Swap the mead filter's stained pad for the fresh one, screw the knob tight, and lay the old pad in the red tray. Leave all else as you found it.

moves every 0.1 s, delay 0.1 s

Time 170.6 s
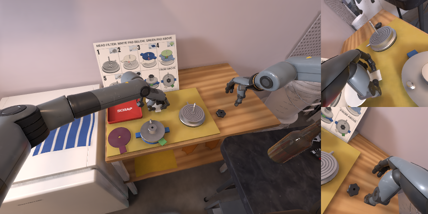C550 R583622367500600500492500600063t517507624i527587625m506587625r487540566e616528275 L498641368500600500407500464012t517475609i525437610m506456567r487459559e417574297 E495550

L512466493500505500500t501493496i499511495m500500497r500499498
L522465488500508500500
L529466484500510500500e508484509
L533469481499512500500m500499498r500499499
L536477480499514500500
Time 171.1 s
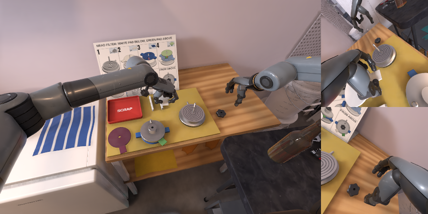C550 R583622367500600500492500600063t517507624i527587625m506587625r487540566e616528275 L511623361500600500402500481012t518474608i525437610m506456564r487458557e419567300 E495550

L539487478500515500500
L541496476500515500500
L542501475500516500500
L537503478500514500500
L527502484500510500500
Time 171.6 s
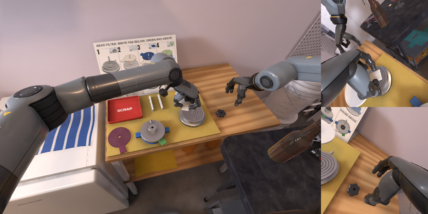C550 R583622367500600500492500600063t517507624i527587625m506587625r487540566e616528275 L531622349500600500400500506012t518474608i525437610m506455563r487458557e433567304 E495550

L515501491500506500500
hold
hold
L499500500
hold
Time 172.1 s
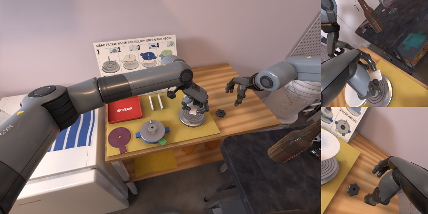C550 R583622367500600500492500600063t517507624i527587625m506587625r487540566e616528275 L535622347500600500401500512012t518474608i525437610m506455563r487458557e437568304 E495550

L501501500
L502502501
L501506501
L501511500
L501515499e502504499
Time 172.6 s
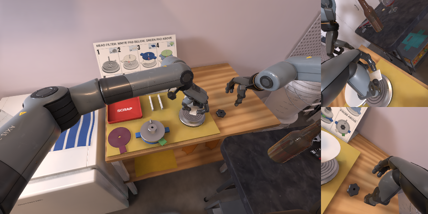C550 R583622367500600500492500600063t517507624i527587625m506587625r487540566e616528275 L536626347500600500401500511012t518474608i525437610m506455563r487458557e438569304 E495550

L500517499e502504499
L499514500
hold
hold
hold
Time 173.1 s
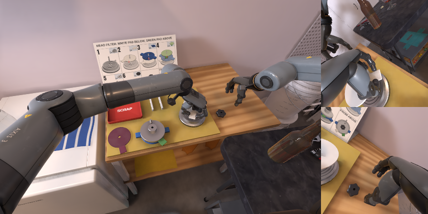C550 R583622367500600500492500600063t517507624i527587625m506587625r487540566e616528275 L535630347500600500401500511012t518474608i525437610m506455563r487458557e439571304 E495550

hold
L500504500
L500508500
L500514499
L500518499
L500520499
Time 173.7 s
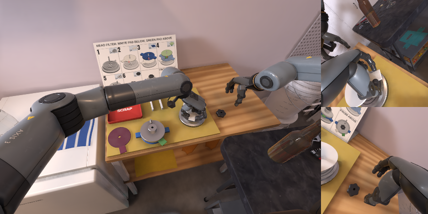C550 R583622367500600500492500600063t517507624i527587625m506587625r487540566e616528275 L535636347499600500401499511012t518474608i525437610m506455563r487458557e440573303 E495550

L500519500
L500516500
L500512500
L499508500
L499505500
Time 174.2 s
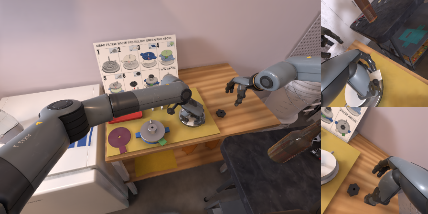C550 R583622367500600500492500600063t517507624i527587625m506587625r487540566e616528275 L535644347500600500401500511012t518474608i525437610m506455563r487458557e442577301 E495550

hold
hold
hold
Lt500494499i499510496r500499499
Lt500498504i500500507m500500502r500499500
Lt500512513i502480516m500501505r500501503
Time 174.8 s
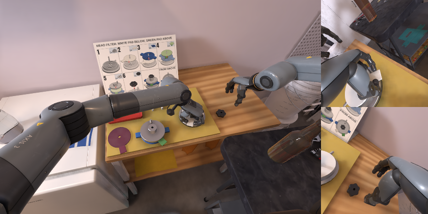C550 R583622367500600500492500600063t517507624i527587625m506587625r487540566e616528275 L535644347500600500401500511012t517475610i525438612m506455564r486457557e442577301 E495550

Lt499527514i503463514m500500506r500503506
Lt498535508i503465505m500500506r500501507
Lt501524501m500500506r500501506
Lt501512498i501490497m500500505r500500505
Lt501505499i500495499
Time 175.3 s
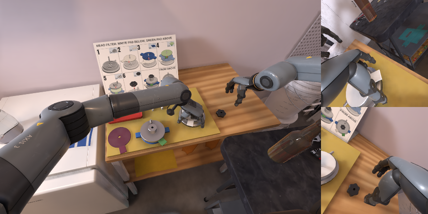C550 R583622367500600500492500600063t517507624i527587625m506587625r487540566e616528275 L535644347500600500401500511066t517509623i529398624m506456573r487460565e442577301 E495550

L500500499
Lt500497501i500503501
L500496500t500487501i499512501
L500490500t500483501i499511501
L495481499499496500500t500487500i499512500
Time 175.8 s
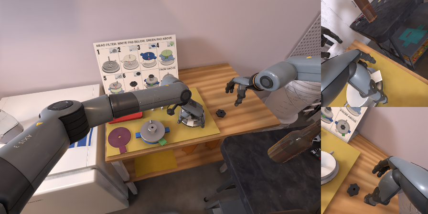C550 R583622367500600500492500600063t517507624i527587625m506587625r487540566e616528275 L535642347500600500401500510050t517498624i528406625m506456575r487459567e441576302 E495550

L488473498497489500500t500498500i500502500e477486504
L477470497495479500500t500493500i499509500m500500499r500500498
R497499499 L467472495492470500500t500498500i500503500m500500501r500501500
R488499496 L461480493490465499500t500495500m500501500
R477498492 L459488493490463498500t500501500i500501500m500500501r500500501
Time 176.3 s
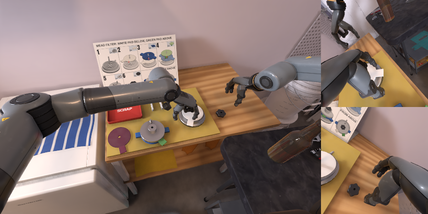C550 R581622367500600500492500600063t517507624i527587625m506587625r487540566e616528275 L522629345502599489405499469041t517492623i527413625m506456575r487460567e420570300 E495550

R466497489500501500500 L459495492490462497500i500501500
R459497486500502500500e491491511 L459499492491462495500
R455498485500503499500 L458501492492462494500
R454497485 L457501492493462493500
R454497485499502500500 L458501491494462492500
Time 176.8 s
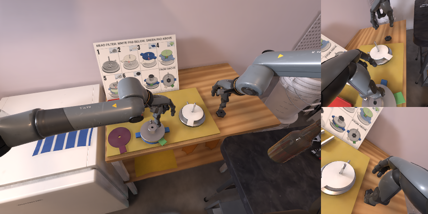C550 R557620359500600500495500600063t517507624i527587625m506587625r487540566e611524281 L498627340526595483454496411042t517493624i527414625m506456575r487460567e397576283 E495550

R455497484499503501500 L459502490494463491500
R455497484 L460507491496464491500
R455498484500502500500 L462514491497466492500e484518458
R455499485500502500500 L466522491498469492500e490520459
R455500486500502500500 L469528492500471493500e495523460
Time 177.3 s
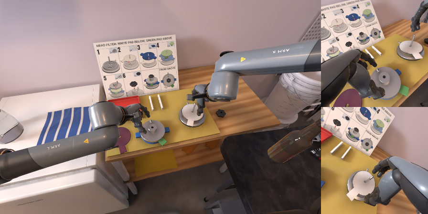C550 R532619351500600500500500600063t517507624i527587625m506587625r487540566e601523293 L478634336547588500515493401042t517493624i527414625m506456575r487460567e386585260 E495550

R458507486500502500500 L475526494500477495500
R463515487500502500500e468506527 L483519495500484496500
R467522488e467510526 L491511497500491498500
R470527489500501500500
R476529491500501501500 L500501501500499500500
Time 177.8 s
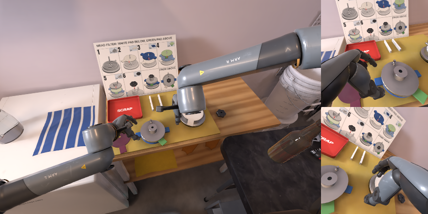C550 R514630344500600500503500600063t517507624i527587625m506587625r487540566e584528307 L472640334550586511535492407042t517493624i527414625m506456575r487460567e386592249 E495550

R484529494500501501500
R492525497
R497518498
R500509499500500500500
R500503499
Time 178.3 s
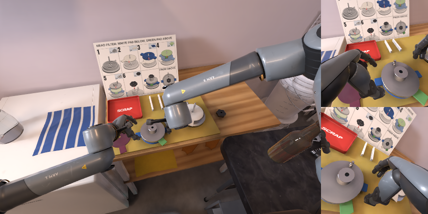C550 R510639343500600500504500600063t517507624i527587625m506587625r487540566e578536312 L472640334550586511535492407042t517493624i527414625m506456575r487460567e386592249 E495550

R500500500
hold
Rt500501500i500499500m500499500
R500505500500501500500t500507500i499494500m500493500 L500505500t500495500i499506500
R500512500t500512500i499488500m500488500 L500512500500501500500t500489500i499511500
R500518500500501500500t500511500i499488500m500488500 L499518500i499511500
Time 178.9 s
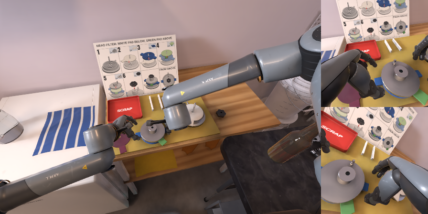C550 R510642343500600500504500600052t517513624i527581625m506581625r487540566e577538313 L472643334550586511534492406035t517489624i527420625m506456575r487460567e386593249 E495550

R499520500500501500500t500510500i499488500m500488500 L499520500500501500500t500491500i499512500
R499517499t500509500i499488500m500488500 L499517500t500493500i499513500
R500511500t500510500i499487500m500488500 L500511500t500493500i499513500
R500505500t500510500i499491500m500489500 L500506499t500491500i499509500
Rt500511500i499494500m500494500 Lt500490500i499507500
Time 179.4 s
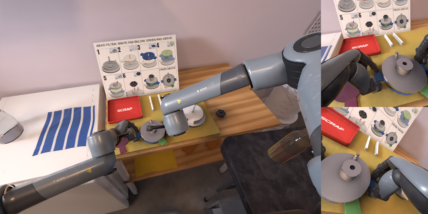C550 R510649344500600500505500600020t516526624i525564626m506562625r487540566e575543314 L472650335551586510533492406015t517477624i525437626m506456575r487460567e388596247 E495550

R501503499t501507498i500494498m500498498 Lt500488500i500501499
Rt502516494i499488496m500494496r500500498 Lt500495498i499508497m500500499
Rt503522491i499484494m500491495r500500497 Lt501484495i498520492m500500497r500500497
R501500499t503524491i499483494 L500500502t502474490i497530486
R501496499t504526489i498480493m500494497r500500497 L500496501t503468488i498530485m500500497r500500497
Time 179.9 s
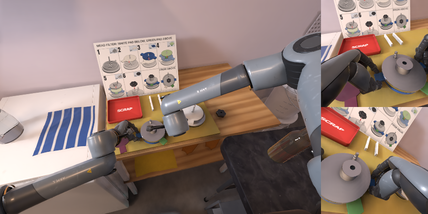C550 R510649343500600500505500600010t516531623i525565625m506552620r487540563e575543314 L472650334551586510534491406010t517475624i525441625m506456572r487460564e388596247 E495550

R501486500t505528489i498476492m500494498r500500497 L500486501t503466487i497530484m500500497r500500497
R501474501 L500474500m500500497r500500497e493487506
R508466504t504527489m500497499r500500497 L506466502t504468488m500500497r500500497
R517463509t504526490i498480493m500499500 L516462507m500500497r500500497
R527463514t503522493i498482494m500502502r500501497 L526463513
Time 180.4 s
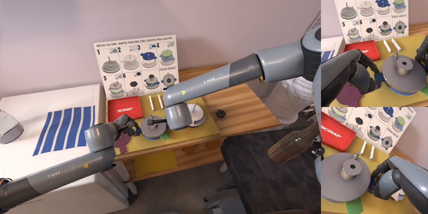C550 R514636345500600500505500600009t516531623i525564626m506549620r487541559e581534311 L475637336551586510534491406009t516473623i525441625m506456568r487460560e388592252 E495550

R535465518t503518494i499484494m500504502 L534466517m500500497r500499497e518503536
R540470520t503515495i499485495m500505502r500501498 L538470518e524504539
R541474521t502512497i499486496m500505503r500501499 L538473518501500500500m500500497e529504538
R542482521500499499500t502511497m500503502r500501499 L539482519m500499498r500499499e533505535
R543491522t502514496i499485495m500499500 L541492519e536505532
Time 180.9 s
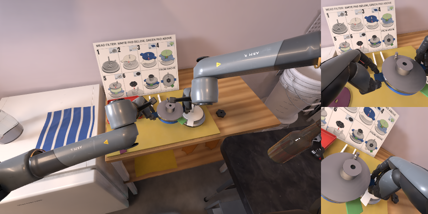C550 R535621356500600500504500600013t516529624i525563626m506554623r486542557e598524297 L497622347550586511534492406009t516473623i525441625m506455564r487458557e401595272 E495550

R544497522t502514496i499487496 L542498520500500500500e539504530
R545500523 L542500521e539501527
R541501520t503515496i499487496m500499499 L539502519501500500500e536500522
R535500517 L533502515e532499517
R525500512501499500500t503516495i499486496m500499499 L523501510e522498511
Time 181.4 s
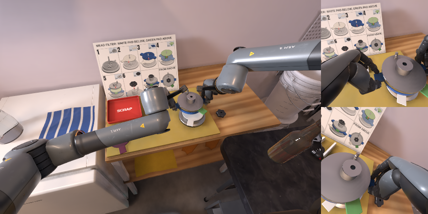C550 R554622365500600499504501600012t516529624i525563626m506553622r486542557e606525289 L516622356550586511535492407009t516473623i525441625m506455564r487458557e421595286 E495550

R515499507t503517495 L512500506
R507499503 L504500503
Ri499486495 L500500500t506468488r500499499
Rt502516495
hold
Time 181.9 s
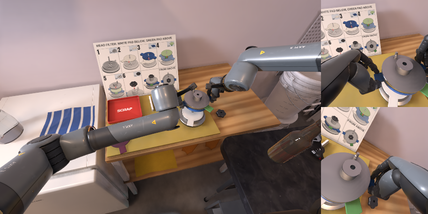C550 R559622367500600500503500600012t516529624i525563626m506552622r486542557e607526288 L521622358550586511535492407010t516474623i525441625m506455564r486457556e426595288 E495550

L498500500500500500500
R500500500t503518494i499485495m500498499
Rt503519494 L497501500
R499502500 L497503500
R499505500 L497506500
R500506500 L498507500
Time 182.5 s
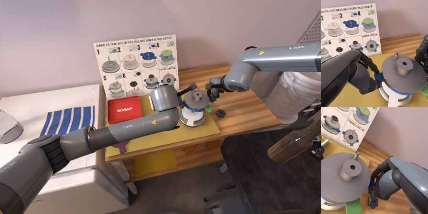C550 R558623367500600500503500600011t516529623i525563626m506551621r486542557e607526288 L521624358550586511535492407010t517474623i525441625m506455564r486457556e425595287 E495550

R500507500 L498508499
R500505499 L498506499
hold
hold
R500502500 L498504499
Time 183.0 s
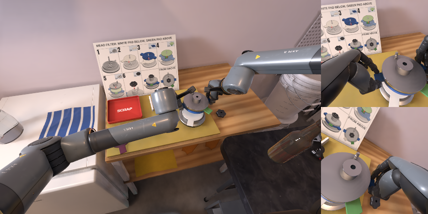C550 R558626367500600500503500600011t516529623i525563626m506551621r486542557e606527289 L520626358550586511535492407010t516474623i525441625m506455564r486457556e426596287 E495550

R500507500 L498508499
R500512500 L498513499
R500516500 L498517500
R500519499t503518495m500500501e494505509 L499520500
R500518499 L498520499
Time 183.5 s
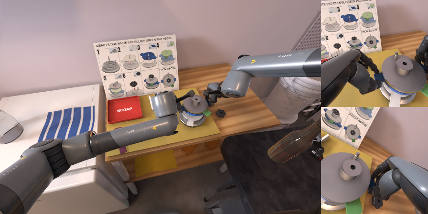C550 R558632367500600500503500600011t516529623i525563626m506551621r486542557e604530293 L520632358550586511535492407010t516474623i525441625m506455564r486457556e426599285 E495550

R499516499 L498518499
R499514499 L498515499
R500509500500500500500t503516496i499486496m500501500 L499510499
R500505500t503515496i499487496 L499506499e498500500
R500501500t503514496 L499502499
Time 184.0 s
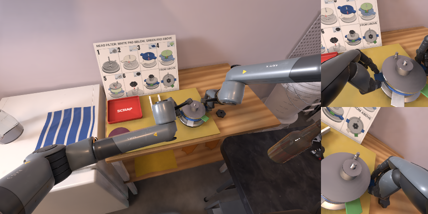C550 R558640368500600500504500600011t516529624i525563626m506552622r486542557e603533295 L520641358550586511535492407010t516474623i525441625m506455564r486457556e427601283 E495550

Rt503513496m500502500
Ri499488496
Ri499487496
Rt503517495i499486495m500498499 Lt505474491i498528486
Lt505477493i499518493
Rm500498500 Lt503495501i500497502m500501503r500501502
Lt501519503i502472503m500501507r500501505
Lt499537499i503464501m500500507r500501505
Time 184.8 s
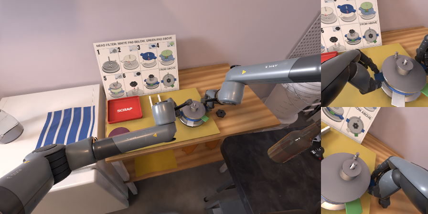C550 R558640368500600500504500600012t516529623i525563626m506552622r486542557e603533296 L520641358550586512535492407015t518476625i525433628m506456567r487458558e426600284 E495550

Lt499536497i503465497m500500506r500502507
Lt499523495i502478495m500500505r500502507
Lt500509497i501489497r500501505
L500500500
hold
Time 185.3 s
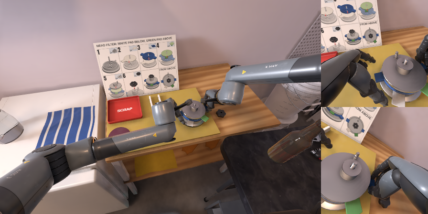C550 R558640368500600500504500600011t516529623i525563625m506552622r486542557e603533296 L520641358550586511535492407070t516512622i529395624m506456574r487460567e426600283 E495550

Rt502511497i499491497 L500498500t500490502i499509502
Rt500502500i500498500 L500493500t500484501i499512501
R500501500500499500500t500499500i500501500m500501500 L498486499500501500500t500483496i499511501
Rt500498500i500501500m500502500 L494479497500504501500t500486491i499510495
R500498500500499500500i500502499m500503500 L486477492499510504500t500487485i499511490
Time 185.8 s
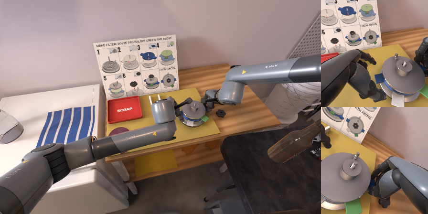C550 R558640368500600500503500600015t516527624i525565626m506552621r486542557e603533296 L519635358550586510533492406044t517493619i528409625m506456575r487460567e424599284 E495550

R500492500t500498500i500502500m500504501 L474480484499518507500t500490488i499512485e463480501
R502486500t500494500i501507500m500512502r500499503 L464487477499525509500t500497494i499509488e452474496
R508481499500501500500t501489500i501511499m500519502r500498506 L458496473500529511500t501498498i500503494e449471489
R517482499500503500500t501485500i501514499m500519502r500498507 L456503471501531512500t500498500i500499501e451469484
R528491499500505500500t501483500i501515499m500521501r500499506 L455508469503531512500t500499500i500501500e454467480
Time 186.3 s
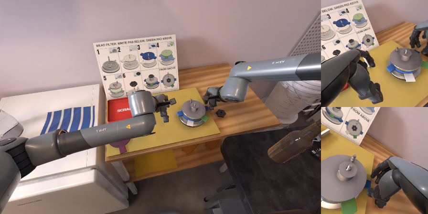C550 R561634367500600500503500600035t516519624i526574625m506568624r487541561e606529291 L502630347536593494495495400029t517484608i527422609m506456575r487460567e401586280 E495550

R534502499500505500500t500482500i502516500m500520501r500500504 L455510469504532511500i500502499
R532512499500504500500t500483500i501515500m500519500 L455511469505532511500
R526518499500504500500t500490500i501510500r500500502 L455512469506531510500
R518516499t500497500m500506500r500500501 L455513469506530509500
R510510500500501500500 L457514471507528508500
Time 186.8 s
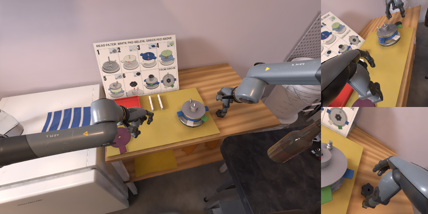C550 R576638367500600500512500599083t517496624i528595625m506595625r487540566e609532287 L477636330511599490442499419027t517484608i527424609m506456575r487460567e381567265 E495550

R504505500m500501500 L463516474507525506500
L470516478505520504500
R500500500 L479513485504514503500
L488509491502509502500
L495504496
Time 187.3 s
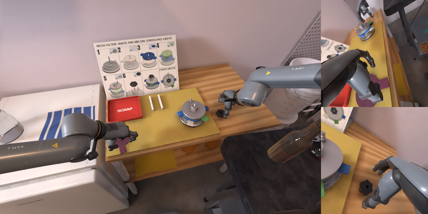C550 R578640367500600500512500599082t517497624i528596625m506596625r487540567e610532288 L460644318500600500416500446027t517484608i527424609m506456575r487460567e375558256 E495550

hold
hold
R500507499i500498500m500498500 L500500500500500500500
R500514499500499500500t500506500i499493500m500493500
R500519500t500511500i499488500m500488500
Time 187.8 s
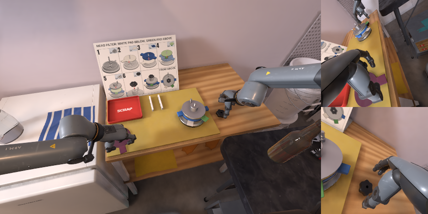C550 R578642367500600500512500599081t517497624i528595625m506595625r487540567e609534289 L460644318500600500415500447027t517484608i527424609m506456575r487460567e375557257 E495550

R500520501500499500500i499488500m500488500
R499516500t500509500i499488500m500488500
R500509500t500509500i499488500m500488500
R500504499t500509500i499490500m500489500
Rt500509500i500495500m500495500
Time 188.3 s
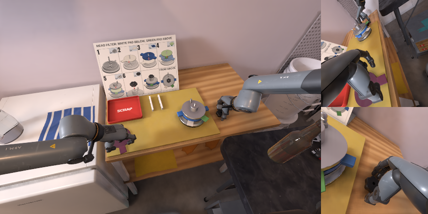C550 R578650367500600500510500599047t517512624i526576625m506576625r487540567e608538292 L460644318500600500415500447027t517484608i527424609m506456575r487460567e375557256 E495550

Rt500505500i500499500m500499500
Rt501509498i500494498m500495498r500500499
R500499500t502521495i499487497m500489496r500500497
R500493500t503530492i499483496m500484494
R500484500m500486495r500500497
R498472500500499500500t503532492i498481496m500484495r500500497e503482491
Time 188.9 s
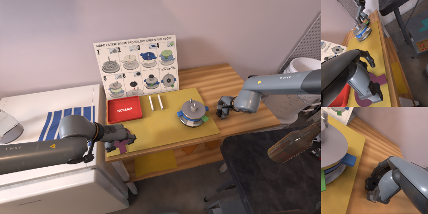C550 R578648367500600500510500599039t517516623i526573624m506572624r487540564e608536290 L460644318500600500415500447027t517484608i527424609m506456575r487460567e375557256 E495550

R494463500500498500500r500500497
R484458499500495500500t503531492r500500497
R475458497500492500500t502528493i499484496m500487496r500500497
R468461497500489500500t502525495i499486497m500489497
R463467497499488500500t502521496i499488497m500490497r500501498
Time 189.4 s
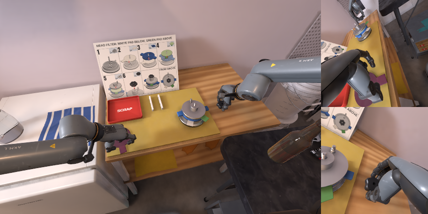C550 R568626366500600501499499600039t516516624i526572625m506571624r487540559e610526284 L460644318500600500415500447027t517484608i527424609m506456575r487460567e375557256 E495550

R457478496499487500500t502519497i499489498m500491498r500501498
R454490495499485500500t502517497i499490498m500492498e488494513
R455498495500485500500t502516498r500501499e485495517
R459500496500488501500
R471502497500491501500t502517498r500501499
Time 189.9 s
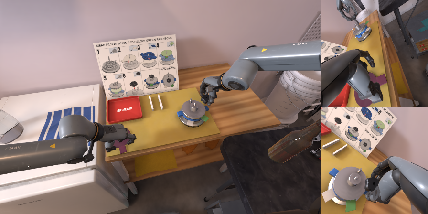C550 R547619364501600500476500597040t516515624i526572625m506571625r487542557e605523290 L460644318500600500415500447027t517484608i527424609m506456575r487460567e375557256 E495550

R484502498500495500500t502519497
Rt502520497
R499500499500499501500
hold
hold
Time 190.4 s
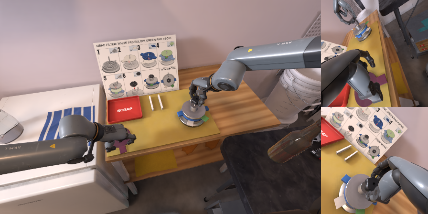C550 R540620363500600500469500595040t517515624i526572625m506571625r486543556e603524292 L460644318500600500415500447027t517484608i527424609m506456575r487460567e375557256 E495550

R499500501
R498501502
R498502502
R499504501
R500505500
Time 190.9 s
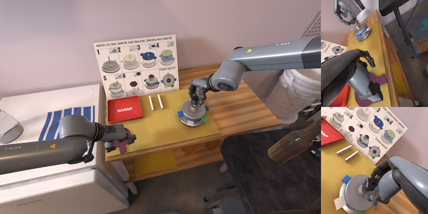C550 R540621364500600500469500595040t517515624i526572625m506571625r486543556e602524293 L460644318500600500415500447027t517484608i527424609m506456575r487460567e375557256 E495550

R500505500
R500503500
hold
hold
R500503500
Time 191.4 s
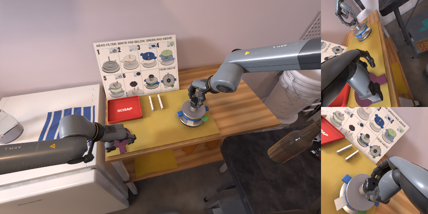C550 R540623364500600500469500595040t517515624i526572625m506571625r486543556e602525293 L460644318500600500415500447027t517484608i527424609m506456575r487460567e375557256 E495550

R500505500
R500504500
R500502500500502500500
R500501500500513500500
R500501500500526500500
